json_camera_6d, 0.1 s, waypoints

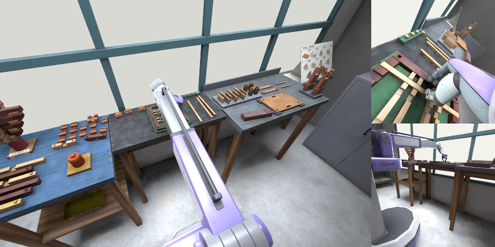R -55 -98 1024, 0 73 69, 91 -27 30, 19, tips 15 30 121, 24 64 123, 7 64 122, -8 31 78, -18 32 70. Base. Camera 1487, 0 -73 -68
{"arm": {"position": [-0.055, -0.098, 1.024], "rotation": [-0.405, -0.628, 0.665, 0.914, -0.275, 0.298], "gripper": 0.019, "thumb": [0.015, 0.030, 0.121], "index": [0.024, 0.064, 0.123], "middle": [0.007, 0.064, 0.122], "ring": [-0.008, 0.031, 0.078], "little": [-0.018, 0.032, 0.070]}, "base": [0.000, 0.000, 0.000]}

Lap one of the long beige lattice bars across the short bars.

{"arm": {"position": [-0.023, -0.116, 1.015], "rotation": [-0.405, -0.626, 0.666, 0.914, -0.277, 0.296], "gripper": 0.021, "thumb": [0.015, 0.029, 0.122], "index": [0.024, 0.064, 0.123], "middle": [0.007, 0.065, 0.123], "ring": [-0.009, 0.031, 0.078], "little": [-0.018, 0.032, 0.071]}, "base": [0.000, -0.001, 0.000]}
